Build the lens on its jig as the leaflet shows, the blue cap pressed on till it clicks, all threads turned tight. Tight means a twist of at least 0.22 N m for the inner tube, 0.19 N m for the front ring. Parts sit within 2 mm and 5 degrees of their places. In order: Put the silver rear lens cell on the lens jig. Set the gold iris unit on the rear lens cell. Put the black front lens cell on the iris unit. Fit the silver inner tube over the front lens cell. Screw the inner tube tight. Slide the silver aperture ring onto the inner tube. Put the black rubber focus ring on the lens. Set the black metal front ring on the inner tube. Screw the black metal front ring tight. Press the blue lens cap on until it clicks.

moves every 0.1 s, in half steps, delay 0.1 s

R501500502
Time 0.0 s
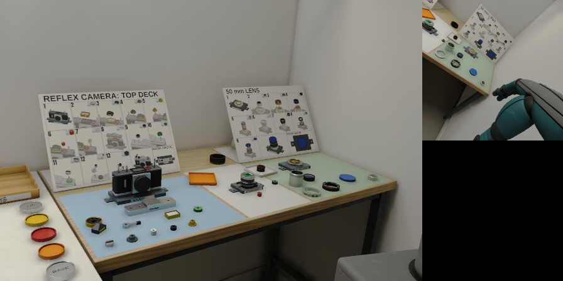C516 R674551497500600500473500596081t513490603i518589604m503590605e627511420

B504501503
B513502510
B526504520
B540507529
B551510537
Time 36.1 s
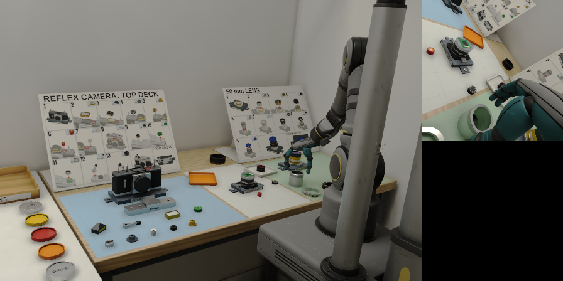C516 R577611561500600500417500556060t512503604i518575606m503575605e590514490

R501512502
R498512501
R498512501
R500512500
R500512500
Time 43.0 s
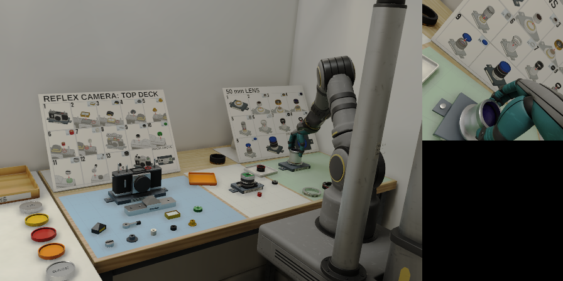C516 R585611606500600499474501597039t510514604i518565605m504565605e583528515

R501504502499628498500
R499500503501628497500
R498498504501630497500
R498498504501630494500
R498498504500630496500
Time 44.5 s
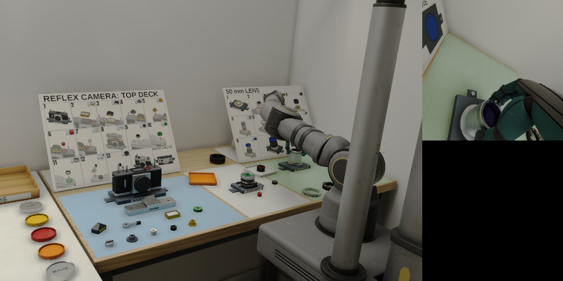C516 R585611606499600501600501503044t510511604i518567605m503567606e554565526

R501500497499372498500t502496500i500505500m500506499
R501500497501366497500i500502500m500502499e502390440
R501502497501364497500t502500500
R501506497502366499500
R499502498500366500500
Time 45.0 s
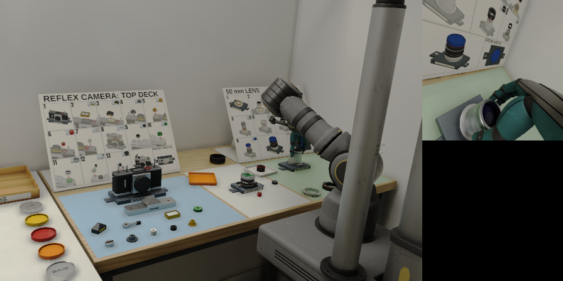C516 R585611606499600499553501585052t512507604i518571606m503572605e548545512

R498494501503368501500
R498486504504368502500
R499486506504368502500e621500534
R499490506504366502500e588532549
R499494503502364503500e569558563
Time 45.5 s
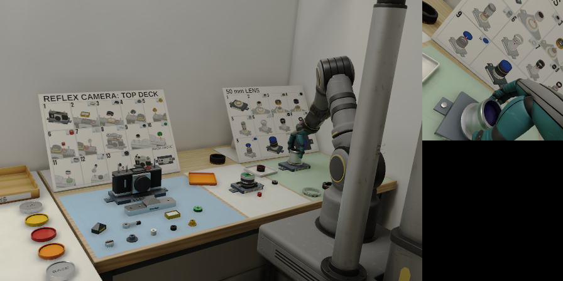C516 R585611606502600499447502585052t512507604i518571606m503571605e585529517

R501496502500364504500
R503498501500366504500
R502500499499384503500t500505500i499496500m500496500
R503500498499426503500t500511500i499490500m500490500
R502500496498466501500t500512500i500488500m500488500
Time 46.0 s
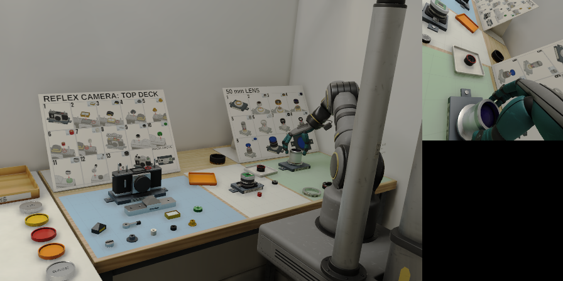C516 R585611606500600501401500514048t512509604i518569606m503570605e595545529

R502500499498490501500t500504500i500499500m500501500
Rt501512499i500495499m500501500
Rt502523495i499488497m501498498
Rt502526494i500484497m501494499
Rt502528492i500481496m500491498
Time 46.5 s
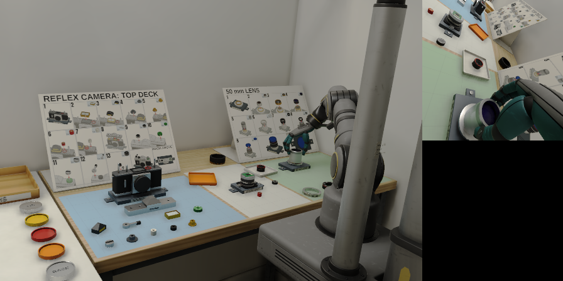C516 R586611606500600500400500506039t513514604i517566605m504566605e596551532

R497498499500516500500i500480495m500490498
R497500499500556500500m500491498
R497500499500598500500
R497500499500624500500e454392427
R499500498500632500500
R499500498500634500500t505529492i498483496
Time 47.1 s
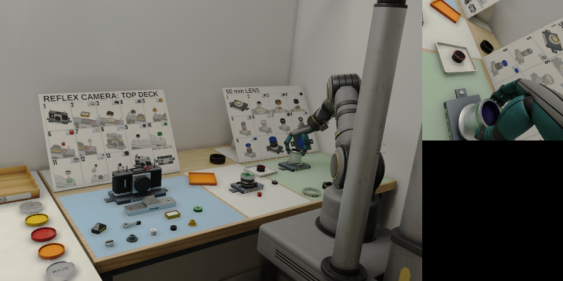C516 R585611606500600500414500551039t511513604i519564605m503564605e592537524

R499500498499634498500
R499502498499632498500
R500504500499630498500t507528492i499482496
R500504500500630500500e329558481
R499502503501630497500
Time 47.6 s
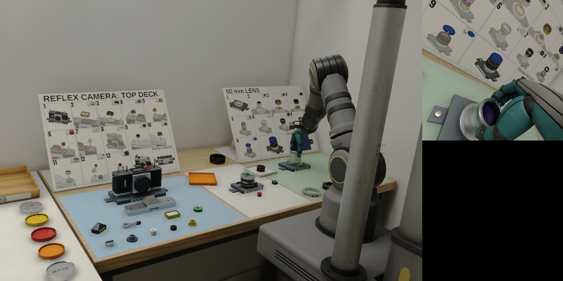C516 R586611606499600499498501600038t511514604i518566605m503565605e574528512

R498498504501632497500
R496498505501632494500
R498498504501634497500
R498498504500634496500
R499500503501624497500
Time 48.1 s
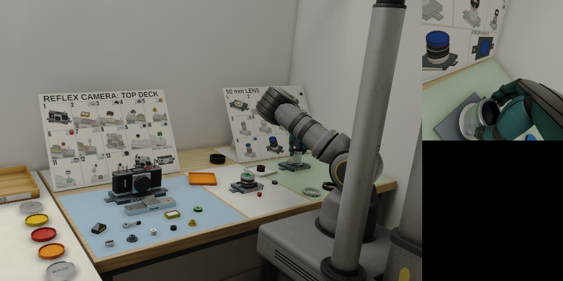C516 R585611606498600500589502546039t511514604i518565605m503564605e546558517

R499500503498610497500
R501500502499590498500t505519496i499488498m500495499
R501500502499560498500t501504500i500497500m500498500
R500500500500522500500t500499500i500501500m500501500
R499500503500472500500t501498500i500501500
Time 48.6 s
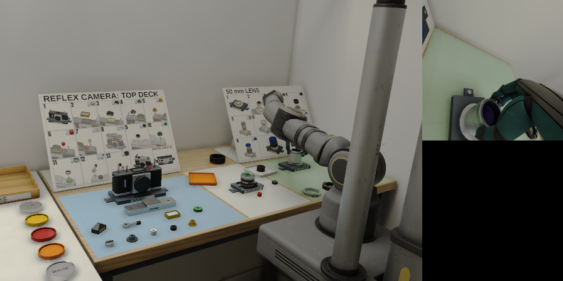C516 R585611606500600500598500480039t510514604i518566605m502565605e560567530

R498500501500436500500t501498500i500502500m500502500e415478445
R500498500500408500500t501498500i500502500m500502500
R502498499500390500500t501493500i500506500m501506500
R502498499502374499500t501495500m501506500
R501500497502368499500t502497500i499503500m501503500
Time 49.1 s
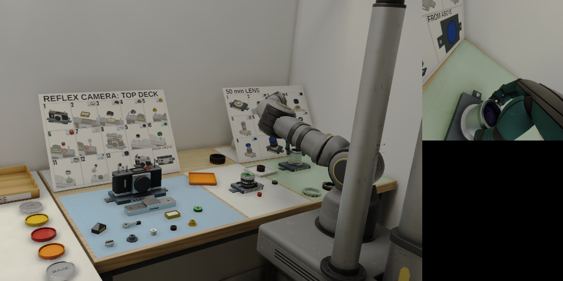C516 R585611606499600500597501525047t511510604i518569605m503569605e547561520

R501500497502366499500i499499500
R501504497500366500500t501501500m500499500
R502502499502366499500m500499500e661372500
R500496500503368501500
R499488503504368500500
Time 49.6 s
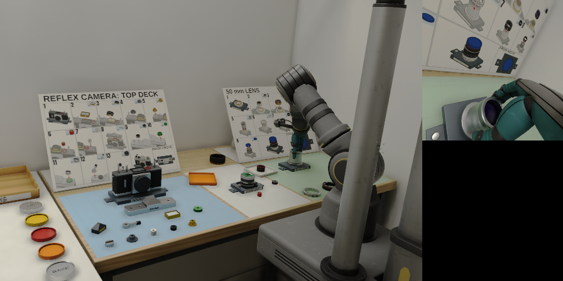C516 R585613605499600498529502596052t512507604i517571605m503572605e561533512

R499484506504368502500
R499488506505366504500e596526546
R500492504503366505500
R501498502502364503500
R503498501499366503500
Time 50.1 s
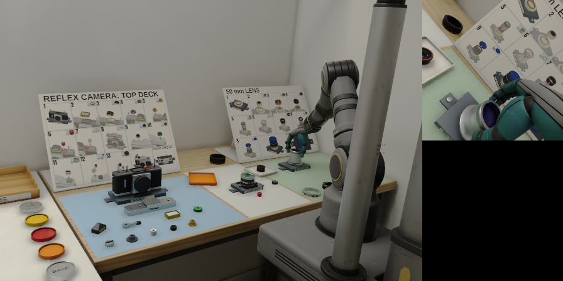C516 R585611606501600500434501575052t512507604i517571605m503572605e588531519

R503500498499378503500t500504500i500497500m500497500
R505500497498418501500t500501500i500491500m500491500
R503502498498458501500i500488500m500488500
Rt500505500i500498500m500499500
R502500499t501515499i500495499m500500499
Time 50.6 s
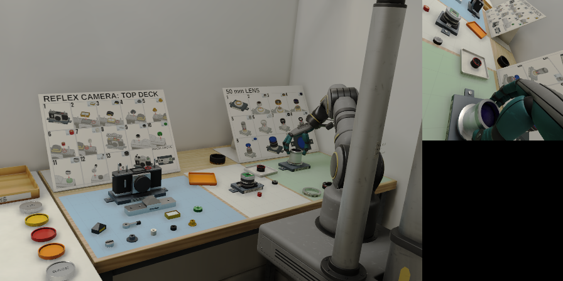C516 R585611606500600500400500507044t513509604i517565605m503564605e596550532

Rt502525496i500489498m500497498
Rt502528494i500483496m500493498
Rt502525494i500482496
R497500499500510500500t502527493i499479495m500490498
R497500499500548500500
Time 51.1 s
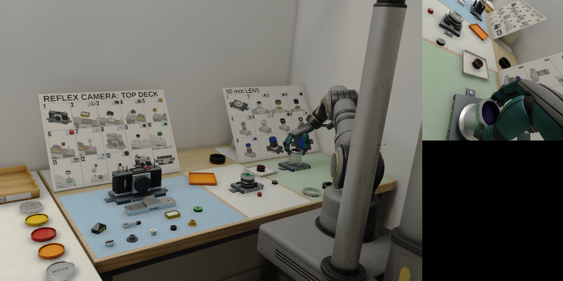C516 R585611606500600500400500506039t513514604i518565605m503565605e597551532

R497500499500590500500m501491498
R498500501500620500500t503528492i499481495m501492498e458392430
R500500500500630500500
R500500500500634500500
R499502498500634500500
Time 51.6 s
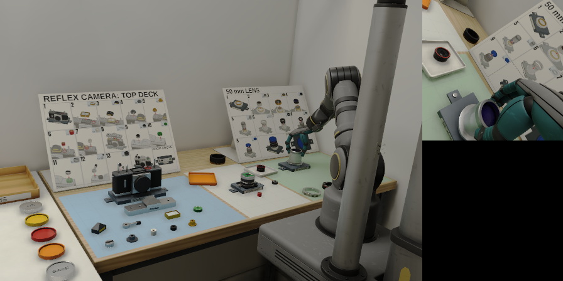C516 R585611606500600500438500579039t511512604i518564605m504563605e588531518

R499502498499634498500
R499504498497630499500
R500504500499628498500e332550479
R500502500499628498500t506527493
R498500501501630497500
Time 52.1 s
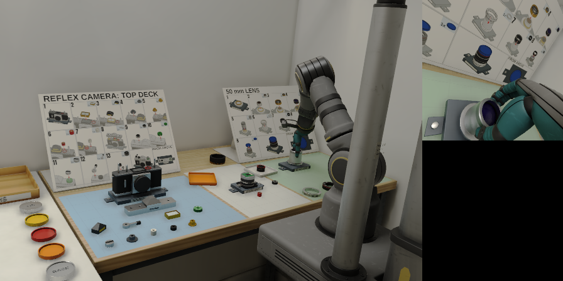C516 R586611606498600498524502597039t512514604i518565605m504565605e568529512

R497498502502632496500
R497498502501634494500
R497500502500634496500
R498500504498626497500
R498500504498612497500
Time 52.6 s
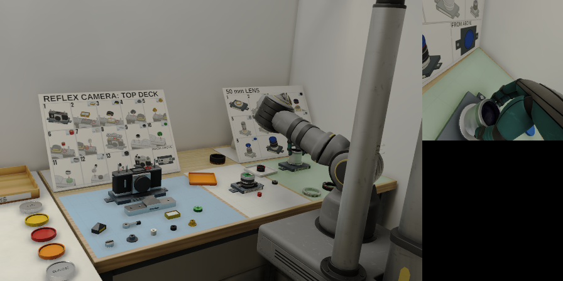C516 R585611606499600501598501522039t511513604i517565605m504564605e548561520

R498500501497596499500t504521495i500485497m500493498
R500500500499566498500t502507499i500495499m500497499
R500500500497530499500t501499500i500501500m501500500
R498500501500480500500t501499500m500501500
R498500501498442501500t501498500i499502500m500502500e425478448
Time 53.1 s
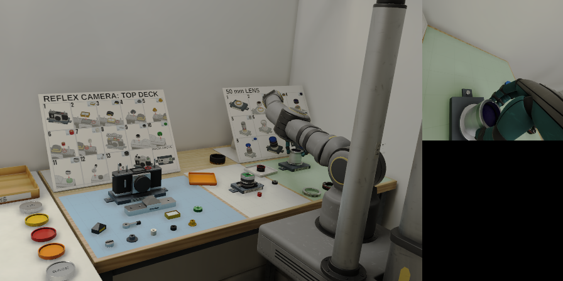C516 R585611606500600500598500478042t510512604i518566605m504566605e562567531

R497500499500414500500t501498500i499502500m500502500
R499500498499392498500t501493500i500506500m501505500
R499500498502376499500t501495500m500505500
R501500497501368497500t501497500i501503500m500504500e482398431
R501502497502366499500t501500500i500499500m500501500
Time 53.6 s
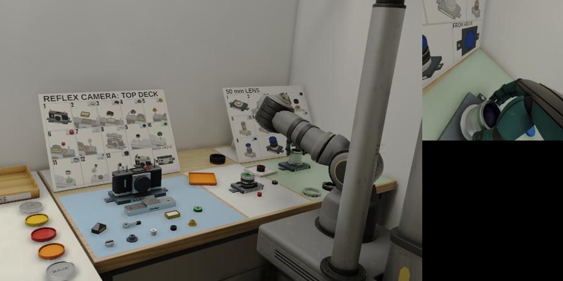C516 R585611606498600500587501550053t512506604i518572605m504571605e546557517

R503504498499366498500m500499500
R501504497500366500500i500499500m500499500
R500498500502366499500t500501500
R497488502506368501500e667442517
R499484506506368501500
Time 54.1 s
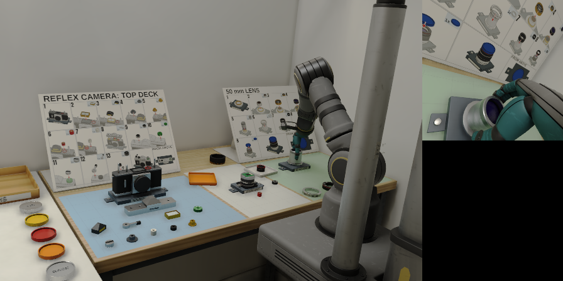C516 R585613605500600498503502600052t512507604i518571605m504571605e568530512

R497488507504366502500
R499492506502364503500
R501496502500364504500
R503498501500366504500
R503500501499374503500t500503500i500497500m500498500
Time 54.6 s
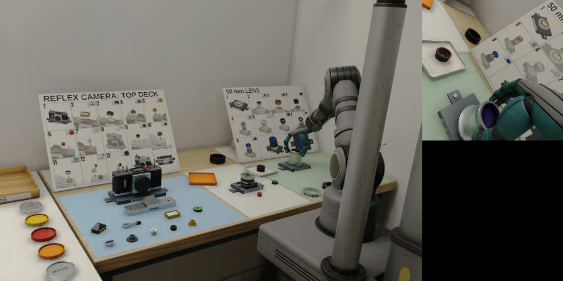C516 R585611606501600500416501555051t512507604i518571605m504571605e590534522

R503500498499408503500t500509500i500492500m500492500
R502500496498450501500t500513500i500488500m500488500
R502500496t500503500i500499500m500501500
Rt500510499i500496499m500502499
Rt501521496i499490498m500499498
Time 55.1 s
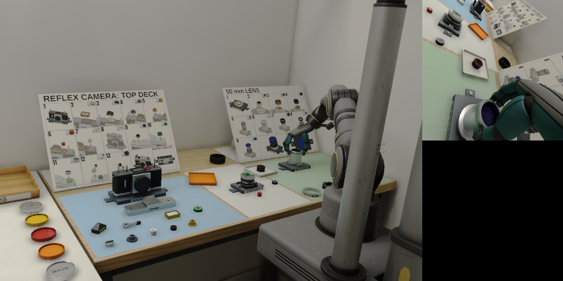C516 R585611606500600500400500506043t513511605i518566605m503566606e597550532

Rt502526494i499485497m500494498
Ri499485497
R498500501500504500500t502527493i500481496m500491499
R497500502500538500500
R497500502500582500500
R498500501500616500500e460392433
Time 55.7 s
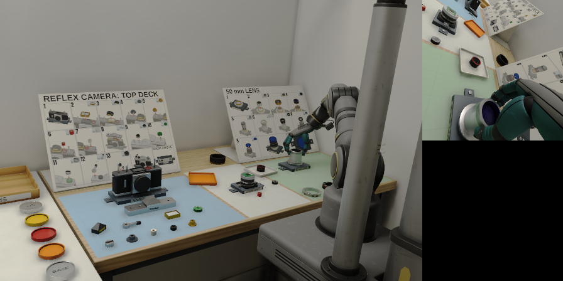C516 R585611606500600500402500518039t513513604i519565605m503564605e596549531

R498500501500630500500
R498500501500634500500
R500500500500636500500
R500502500499634498500t504529492m501494498
R500504500499632498500
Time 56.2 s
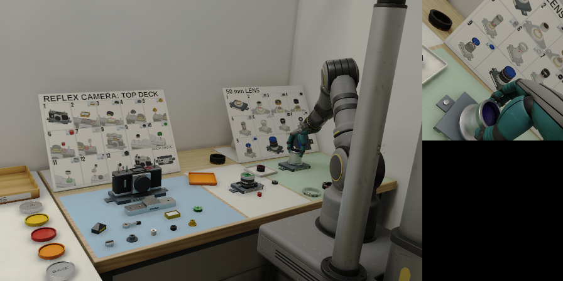C516 R585611606500600499471501596039t511513604i519564605m503564605e582527514

R500506500499630498500e338540477
R501504502502630499500
R499500503501630497500
R499498503502632496500t505527493i498481496m500492499
R499498503500634496500
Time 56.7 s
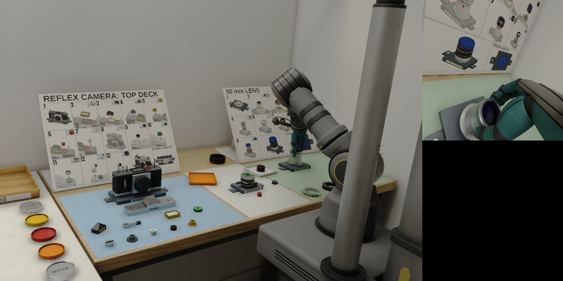C516 R585611606498600499556502583039t512514604i519565605m504565604e554538511

R499500503500636496500
R499500503498628497500
R499500503501616497500
R501500502499602498500t505524494i498484496m500493498
R500500500499574498500t502510499i499493499m500497499
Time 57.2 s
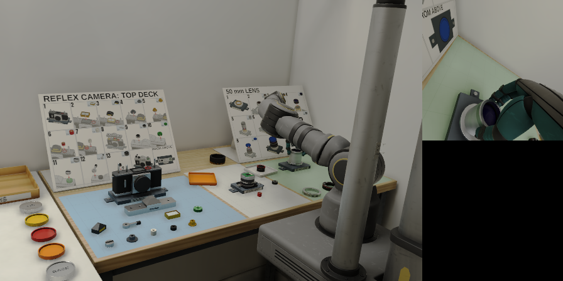C516 R585611606500600500600500501039t511514604i519565605m503565605e551563523

Rt500499500i501500500m501500500
R500500500500490500500t500498500i501501500m500501500
R498500501501448502500t501498500i500501500m500502500e425478453
R499500498501418502500t501498500i500502500m500502500
R499498498500396500500t501496500i500504500m500504500
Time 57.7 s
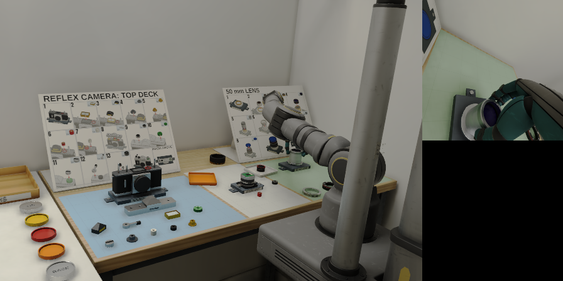C516 R585611606499600500600501502044t511511604i519568605m503568605e552564525

R502498499502380499500t501494500i500506500m500506500e437428419
R502498499502370499500t501496500i499504500m500505500
R503500498502366499500t501498500i499501500m500501500
R503502498502366499500t501500500i499499500
R502504499502366499500m500498500
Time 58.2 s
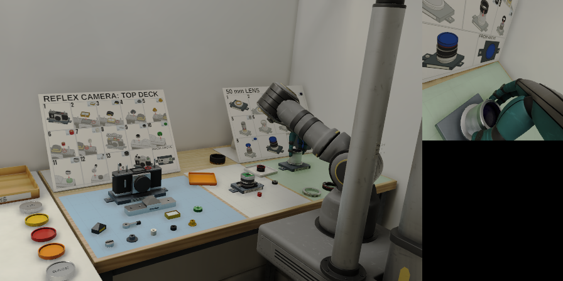C516 R585611606499600499563502578054t512507604i518572605m503573605e547548513

R500498500503368501500t500501500i500499500
R498490501503370501500e672434514
R499484503506368501500e643478523
R498488504504366502500
R500490504503364505500
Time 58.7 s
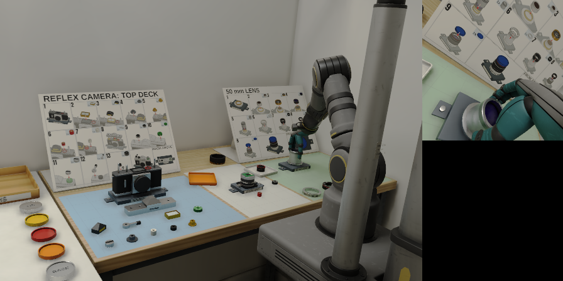C516 R585612605501600498467502594052t513507604i518571605m503571605e580527514

R502494503502364503500
R503498501500366504500
R503500501499370503500t500501500i500499500m500499500
R503500498499402503500t500507500i500493500m500493500
R503500498499444503500t500501500i500488500m500488500
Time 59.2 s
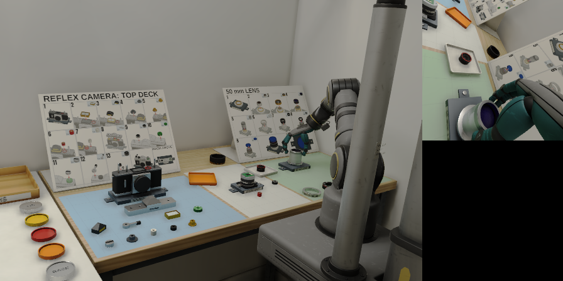C516 R585611606501600500402501522051t513507604i518571605m503571605e595542528

R503500498499478503500t500501500i500494500m500494500
R502500499500494500500t500507500m500502500
Rt501520497i500494499m500501499
Rt502528494i499487497m501496498
Rt502525494i499485497
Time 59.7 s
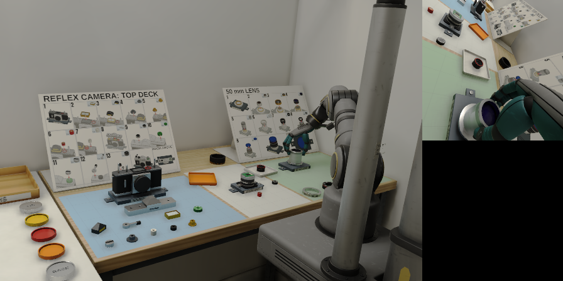C516 R586611606500600500400500506039t512514604i518566605m503565605e597551532

Rt502527493i499480495m501490498
R496498500500530500500m500490498
R496498500500574500500t503527493
R497498499500612500500m500492498e462390436
R497500499500628500500
R498500501500634500500
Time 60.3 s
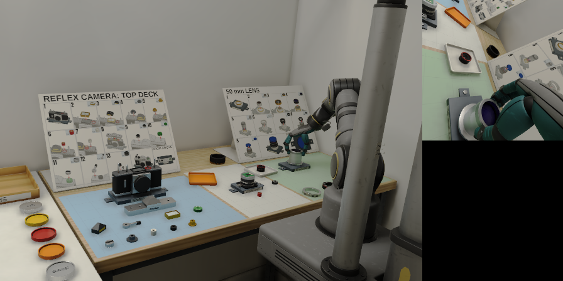C516 R585611606500600500408500540039t512513605i518564605m503563605e594540526

R497500499500636500500
R499502498497634499500
R499504498497632499500
R500504500499630498500e346530474
R500504500501628497500t506528493
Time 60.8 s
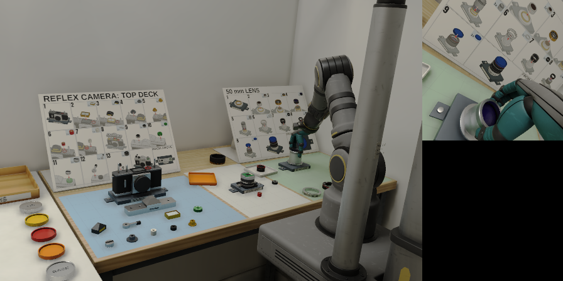C516 R585611606499600498487502599039t511514604i518565605m503564605e578527513

R498500501501628497500
R497498502502632496500
R495498503501634494500
R495498503500636496500
R498500504500628496500
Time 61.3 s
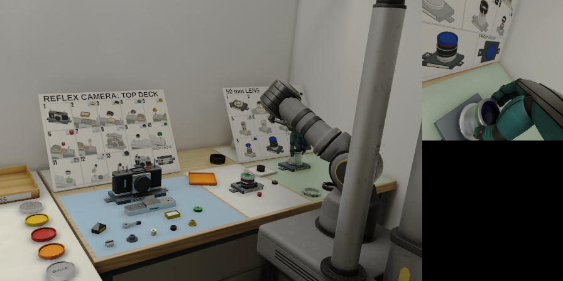C516 R586611606498600500576502565039t512513605i518565605m503564605e546549513

R498500504499616498500
R498500504499604498500t506527493i500482496
R498500501499580498500t503513498i500491499m500496499
R500500500499548498500t501500500i500499500m500499500
R498500501500500500500t501498500i499501500m500501500
